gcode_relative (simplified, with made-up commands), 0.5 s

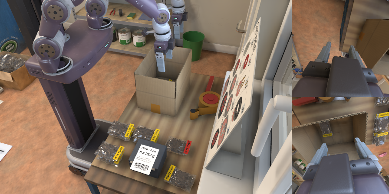R 471 22 263, 8 2 -100, -3 -100 -2, 90. L 445 339 232, 7 0 -100, 0 -100 0, 60. Base. Camera 743 -815 896, -30 66 -69, 93 36 -6

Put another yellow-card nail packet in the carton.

T1 G91 G1 X-12.9 Y-149.4 Z-1.6 A-0.1 B3.1 C-0.8 S93.3
